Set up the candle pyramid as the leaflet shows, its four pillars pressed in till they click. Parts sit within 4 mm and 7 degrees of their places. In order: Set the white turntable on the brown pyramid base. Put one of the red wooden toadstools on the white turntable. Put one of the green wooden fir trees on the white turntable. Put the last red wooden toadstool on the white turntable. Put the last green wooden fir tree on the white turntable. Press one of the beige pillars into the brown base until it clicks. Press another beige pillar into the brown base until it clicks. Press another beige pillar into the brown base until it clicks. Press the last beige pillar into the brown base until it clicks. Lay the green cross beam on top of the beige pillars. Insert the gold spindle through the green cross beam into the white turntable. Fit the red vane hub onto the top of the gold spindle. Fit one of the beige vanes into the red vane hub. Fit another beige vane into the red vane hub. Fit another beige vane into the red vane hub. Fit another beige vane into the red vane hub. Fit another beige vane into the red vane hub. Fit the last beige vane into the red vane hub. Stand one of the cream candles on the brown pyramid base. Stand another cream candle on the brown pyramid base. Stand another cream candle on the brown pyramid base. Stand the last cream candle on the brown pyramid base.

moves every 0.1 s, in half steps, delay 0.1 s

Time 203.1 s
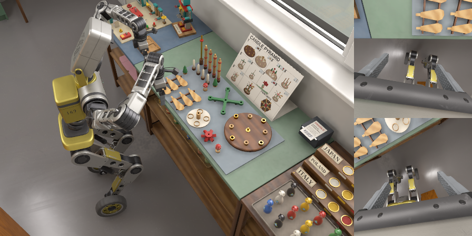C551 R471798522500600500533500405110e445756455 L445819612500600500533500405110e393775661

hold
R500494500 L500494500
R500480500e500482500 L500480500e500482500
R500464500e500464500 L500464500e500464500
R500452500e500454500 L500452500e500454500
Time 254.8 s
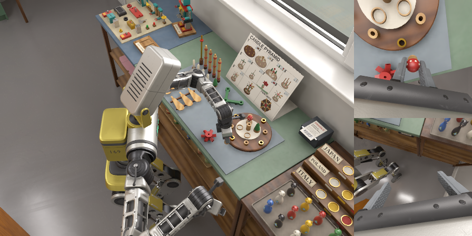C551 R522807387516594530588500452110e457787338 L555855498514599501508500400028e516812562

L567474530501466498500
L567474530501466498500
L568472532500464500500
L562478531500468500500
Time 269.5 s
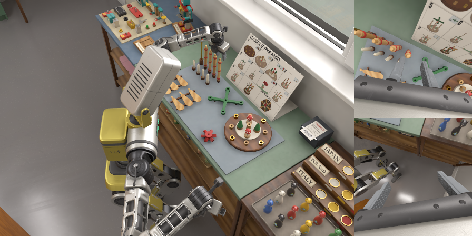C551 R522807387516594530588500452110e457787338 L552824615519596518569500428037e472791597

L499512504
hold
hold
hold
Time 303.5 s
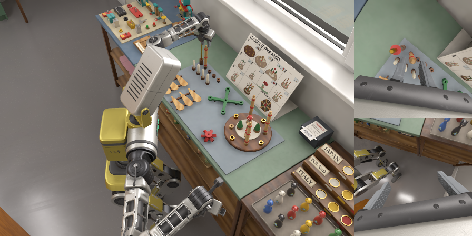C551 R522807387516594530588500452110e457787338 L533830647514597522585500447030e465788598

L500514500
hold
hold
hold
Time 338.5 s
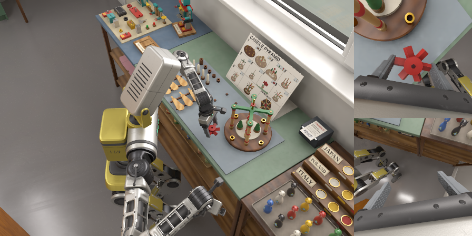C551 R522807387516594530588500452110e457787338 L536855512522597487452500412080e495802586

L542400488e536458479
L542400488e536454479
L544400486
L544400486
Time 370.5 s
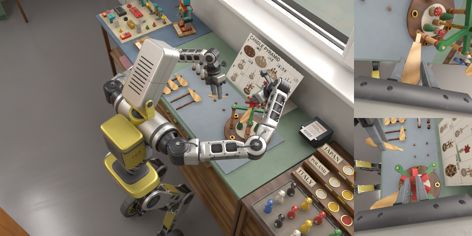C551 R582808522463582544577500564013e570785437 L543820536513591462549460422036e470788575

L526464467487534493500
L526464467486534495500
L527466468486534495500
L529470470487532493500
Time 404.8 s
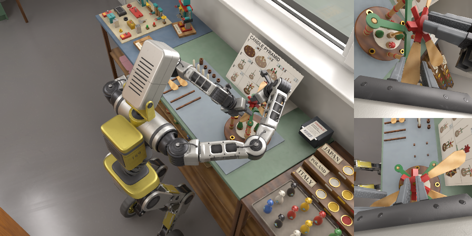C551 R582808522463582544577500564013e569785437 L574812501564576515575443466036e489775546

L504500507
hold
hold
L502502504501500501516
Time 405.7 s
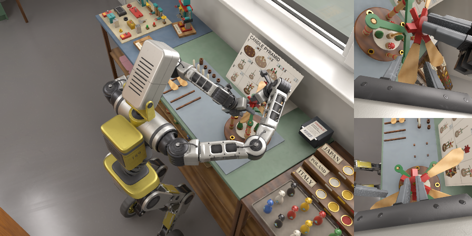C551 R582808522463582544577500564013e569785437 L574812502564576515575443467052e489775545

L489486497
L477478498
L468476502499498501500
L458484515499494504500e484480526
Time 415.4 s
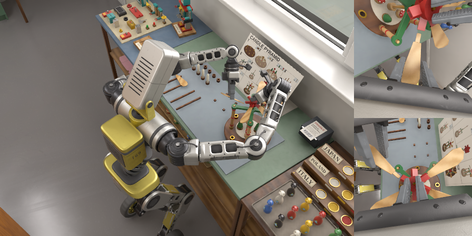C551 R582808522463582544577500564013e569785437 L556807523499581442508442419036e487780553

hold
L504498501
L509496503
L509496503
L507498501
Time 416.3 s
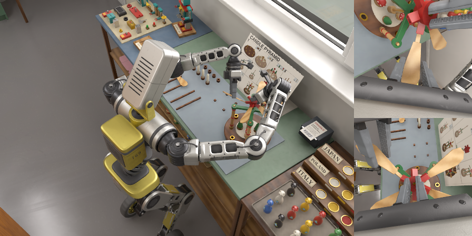C551 R582808522463582544577500564013e569785437 L559806523501582442508443419036e488778549

L500510497501488484500
L500510494501488484500
L500508494503492489500
L500504497501496496500
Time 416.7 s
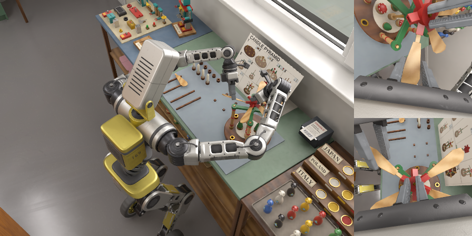C551 R582808522463582544577500564013e569785437 L558808522513582444508443418036e483782560

hold
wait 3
L500504500
hold
hold
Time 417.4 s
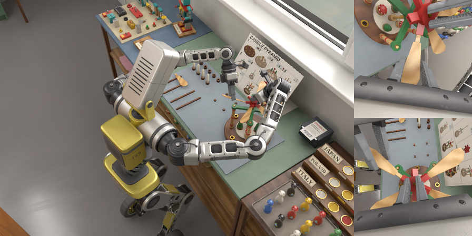C551 R582808522463582544577500564013e569785437 L558808522514582444508443418036e482783562

hold
L503510497501490487500e478504532
L504518493504482476500
L504520490503478470500
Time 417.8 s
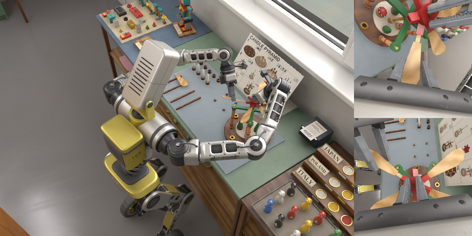C551 R582808522463582544577500564013e569785437 L558810521522581445508443418036e480783565

L508518488502480472500
L513512493501488482500
L517504497501494493500
L514500488500484500500
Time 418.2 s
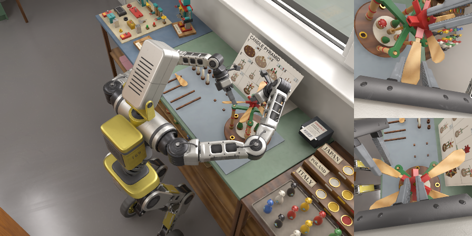C551 R582808522463582544577500564013e569785437 L560813519541577450508443418036e472787573

L509500479500472500500
L508500474500466500500
L509500473500466500500
L509500473499466499500
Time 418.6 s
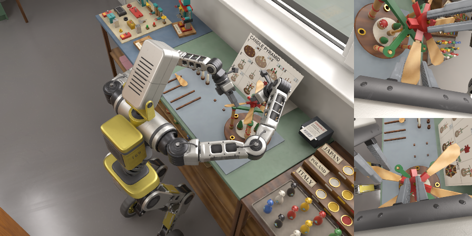C551 R582808522463582544577500564013e569785437 L562813515550577460525443421036e473784572

L512500473499466499500e508468486
L513500474497466500500
L515500476499466501500
L516500477500464500500
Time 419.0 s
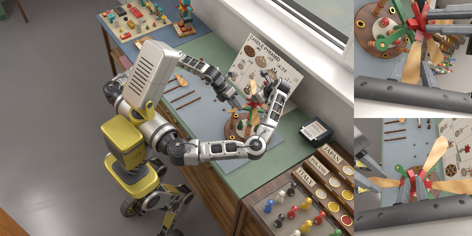C551 R582808522463582544577500564013e569785437 L564813510559577474544443431036e475778569

L518500475500464500500
L519500477499466499500
L519500480499466499500
L522500482500464500500e526478450
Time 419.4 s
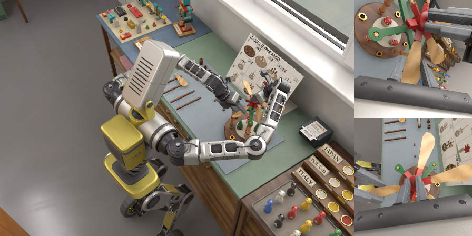C551 R582808522463582544577500564013e569785437 L568813505563577490561443445036e480773561

L522500482499464501500
L524500484500466500500
L524500487500468500500
L518500495500480500500
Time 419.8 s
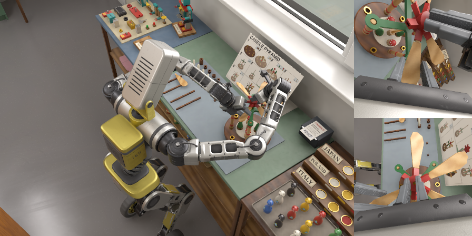C551 R582808522463582544577500564013e569785437 L573813501563577507574443463036e486769550

L510500504
hold
hold
hold
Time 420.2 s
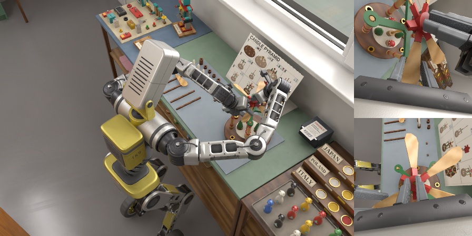C551 R582808522463582544577500564013e569785437 L574813501562577511576443467036e488770545

L501502501500500500516
hold
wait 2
L500500500
L496494499
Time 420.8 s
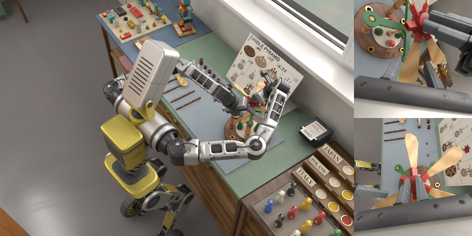C551 R582808522463582544577500564013e569785437 L574813501562577511576443468052e488770545

L487486499
L476478502500498500500
L468476508500496503500
L457484525500494506500e479476527
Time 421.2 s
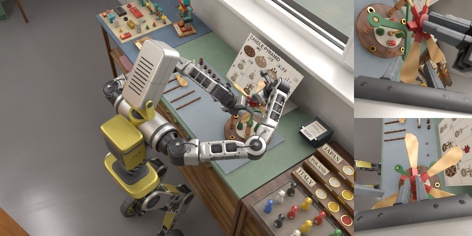C551 R582808522463582544577500564013e569785437 L572810501562577511576443468052e487768547

L450500544500490508500e474482539
L447520568500484511500e470494549
L446536583502480513500e467504555
L446544592502478516500e466508556
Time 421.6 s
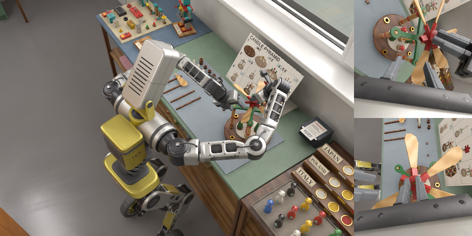C551 R582808522463582544577500564013e569785437 L561809510557580516581448474052e481764555

L446546592502478516500e465512555
L444546593502478516500e460512553
L444546593500478514500e459516552
L444546593500478514500e457514548
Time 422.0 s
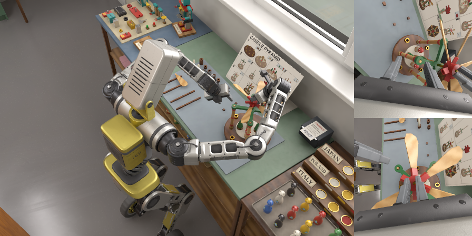C551 R582808522463582544577500564013e569785437 L550819530545586525589457487052e474767567

L443546592502480516500e456512544
L444544591502480516500
L444544591502478516500
L443546592500478514500
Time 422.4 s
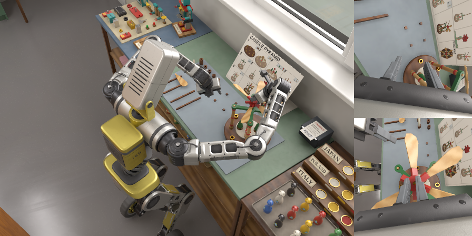C551 R582808522463582544577500564013e569785437 L538828550532589532594466501052e464770577

L443546592500478514500e456516532
L444544591502478516500
L444542591502478516500
L444544591502478516500
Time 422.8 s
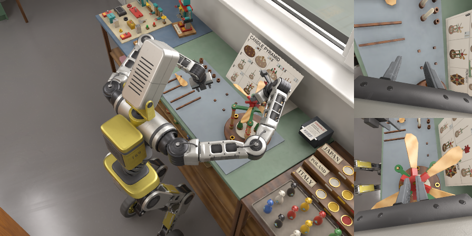C551 R582808522463582544577500564013e569785437 L525838570516592536596477516052e455774584

L443544592502478513500e462518519
L444544591502480513500e465516516
L443544589502480516500e471518513
L443544589502478516500e472522512
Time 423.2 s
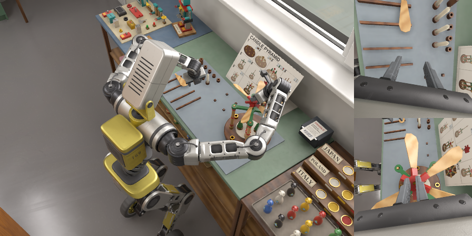C551 R582808522463582544577500564013e569785437 L513847589501592539594486531052e446778589

L443542589502478513500e476524511
L447544585502480513500e482524508
L452546576502482513500e494520503
L462544560502486510500e499520501
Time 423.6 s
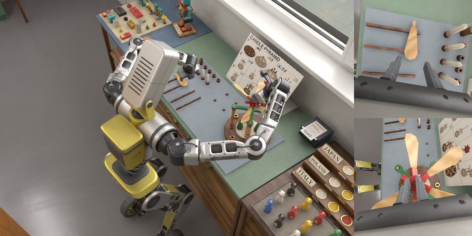C551 R582808522463582544577500564013e569785437 L501857608485591538589495545052e441783591

L473538543502490507500e501524501
L485530524e503516500
L495520509e503508500
L500510500500500500500e503506500
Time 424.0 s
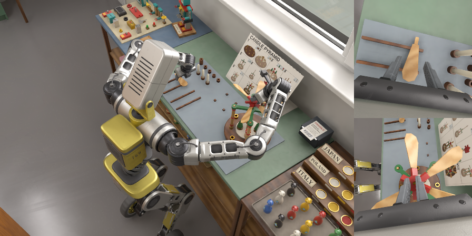C551 R582808522463582544577500564013e569785437 L495865618477590537585500552052e441788591

hold
hold
L501500501
L501502501500500500493
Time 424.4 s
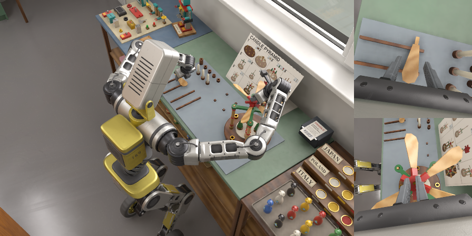C551 R582808522463582544577500564013e569785437 L495867618477590537585500553052e442788591

L501508501
L501516501
L501524501
L501528501
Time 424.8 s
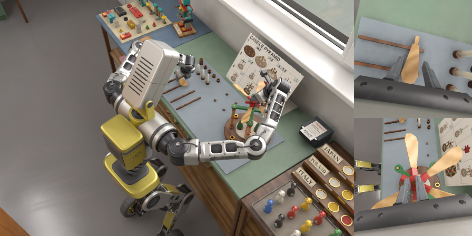C551 R582808522463582544577500564013e569785437 L495868619477590537585500553045e442789591

L501522501
L500514500
hold
hold
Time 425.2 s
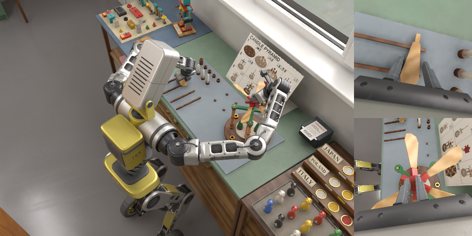C551 R582808522463582544577500564013e569785437 L495873619477590537585500552045e443792591

hold
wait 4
L501498501500500500481
hold
L500500500
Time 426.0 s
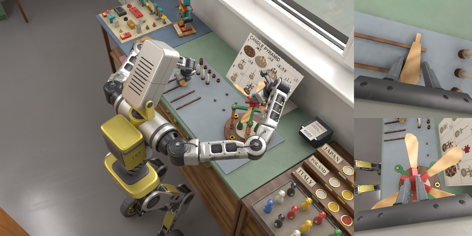C551 R582808522463582544577500564013e569785437 L495873619477590537585500552036e443792591

hold
L500498500
L500492500
L501484499
L504474496500504500500
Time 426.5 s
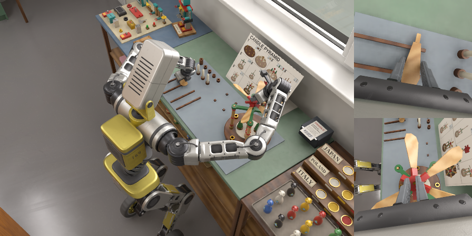C551 R582808522463582544577500564013e569785437 L495872619477590537585500553036e443791591

L511466488496508499500
L518462478494514497500
L523464467490520496500
L530466457487528496500e494474500
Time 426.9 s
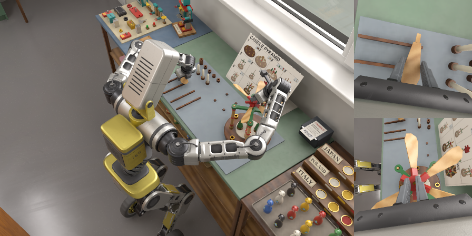C551 R582808522463582544577500564013e569785437 L497865616480591537588500547036e441788591

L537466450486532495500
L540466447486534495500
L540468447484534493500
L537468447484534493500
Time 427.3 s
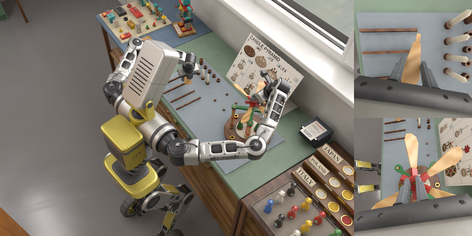C551 R582808522463582544577500564013e569785437 L504857606491595531596500526036e440784591

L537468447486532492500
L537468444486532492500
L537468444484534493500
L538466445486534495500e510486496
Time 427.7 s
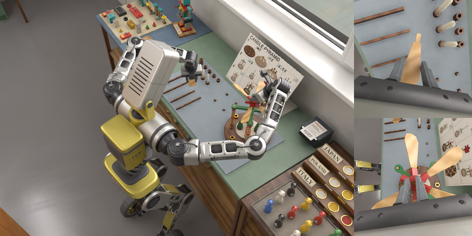C551 R582808522463582544577500564013e569785437 L512851594503598521600496502037e440782591

L538466445486534495500e514486494
L537466444484534493500e513494495
L535468445484534493500e513496495
L535468445484534493500e517496494
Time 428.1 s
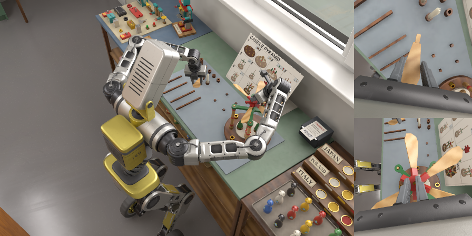C551 R582808522463582544577500564013e569785437 L519843582511599508597491477036e443780590

L537466444486532492500e521496492
L535466442486532492500
L534466444486534495500
L534468444486534495500
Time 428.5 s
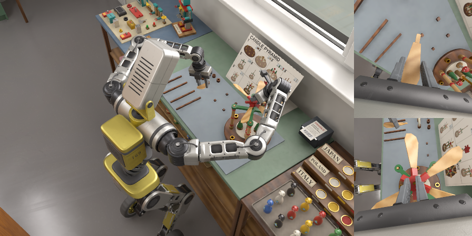C551 R582808522463582544577500564013e569785437 L527836570517598494588482456036e447779588

L534466444484534493500
L534466444484534493500
L534466444484534493500
L534466444486534492500
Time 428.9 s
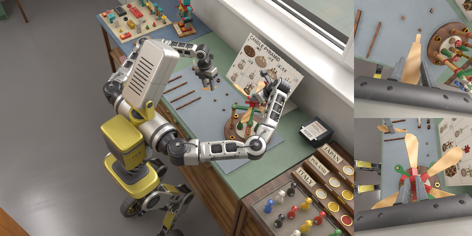C551 R582808522463582544577500564013e569785437 L534828558518596478573472437036e454780586

L531466444487532493500e539494476
L531466444486532495500
L534464444484534493500
L534464444484534493500
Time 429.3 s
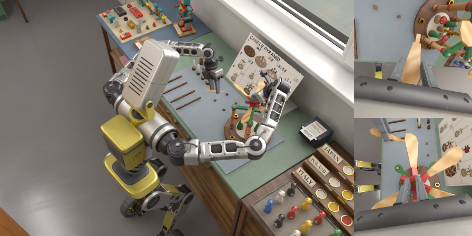C551 R582808522463582544577500564013e569785437 L541821545515592464554462425036e463779580

L531466444486534492500
L530466445486534492500
L531466447486532495500
L533470448487530493500
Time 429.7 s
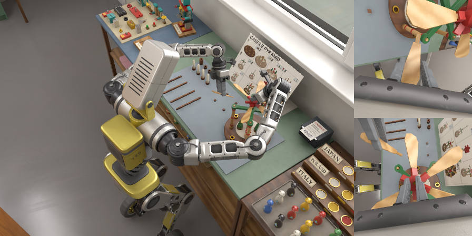C551 R582808522463582544577500564013e569785437 L547813533509587451531451419036e473780572

L531476455489526495500
L530484468493520496500
L526494478494512497500
L519502488
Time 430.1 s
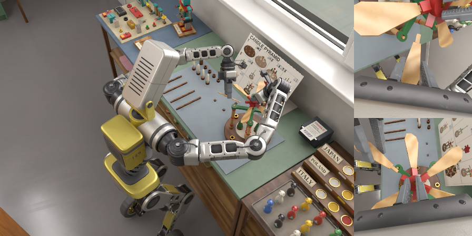C551 R582808522463582544577500564013e569785437 L554807524501582443514443419036e483779559

L513504495
hold
hold
hold
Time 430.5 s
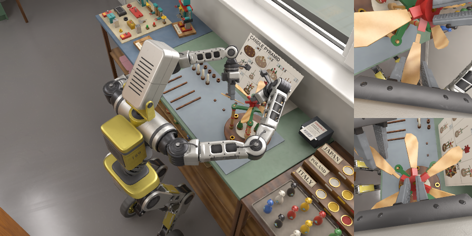C551 R582808522463582544577500564013e569785437 L556808522501581442512442419036e486779554

L504496504
L509492505
L509492503
L507494501
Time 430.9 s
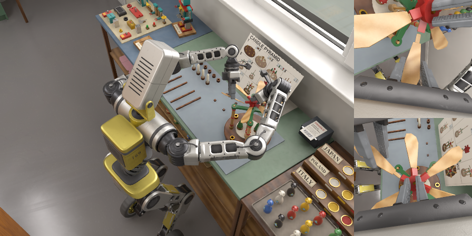C551 R582808522463582544577500564013e569785437 L557807523501581442512442419036e487778552

L507496504
L509498505501500499500
L504502501501496493500
L501508496502492486500e468508566
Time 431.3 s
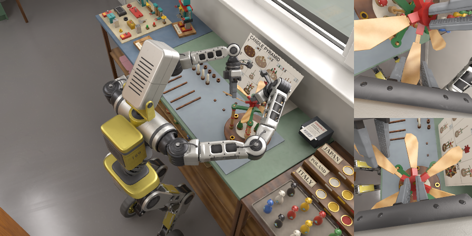C551 R582808522463582544577500564013e569785437 L559806523501581442512442419036e488777549

L498512496502490480500
L497512494502488480500
L498510496501490487500
L500506497500496494500
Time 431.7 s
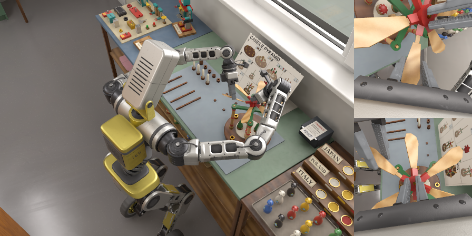C551 R582808522463582544577500564013e569785437 L558808522516581444510442419036e480779563

hold
hold
hold
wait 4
L503506497501496496500
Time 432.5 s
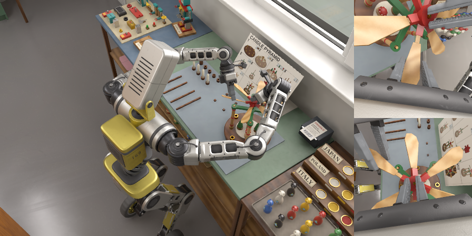C551 R582808522463582544577500564013e569785437 L558808522519581444510442419036e479780565

L503508494503490489500
L501510493501488484500
L503510494501486482500
L504514493502484477500
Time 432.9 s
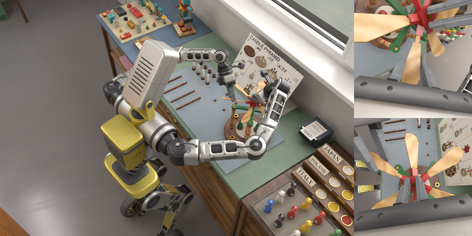C551 R582808522463582544577500564013e569785437 L558810520530579447510442419036e474782571

L507516490504482476500
L511512494502488483500
L516506498
L513502504500502500500
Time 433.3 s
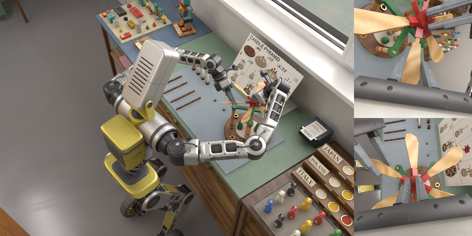C551 R582808522463582544577500564013e569785437 L560812519545575452510442419036e470783575

L507500504500504500500
L506502503
L507502501
hold
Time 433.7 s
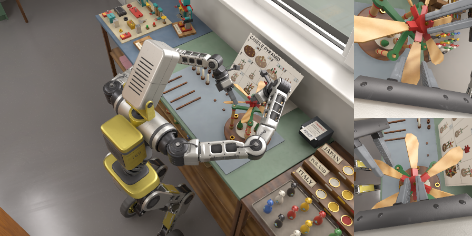C551 R582808522463582544577500564013e569785437 L562812519545575451509442419036e472784574

hold
hold
L503500503500502500500
L503500506500504500500
L502500504500504500500
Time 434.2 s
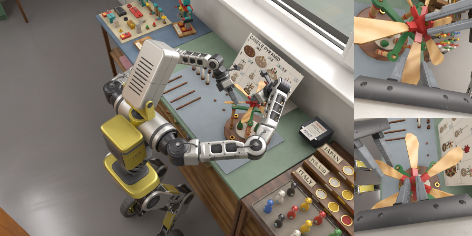C551 R582808522463582544577500564013e569785437 L562812520544575451508442419036e472784573

hold
hold
L501500501500500500516
hold
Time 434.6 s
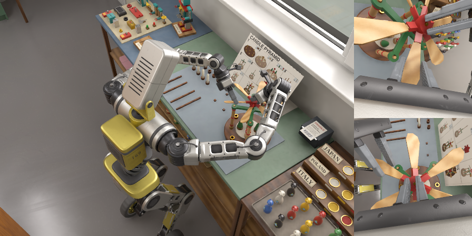C551 R582808522463582544577500564013e569785437 L562812520543575450507442419036e472784573

hold
L501502499
L500500500
L497494506
R500504500 L492486512e490484507
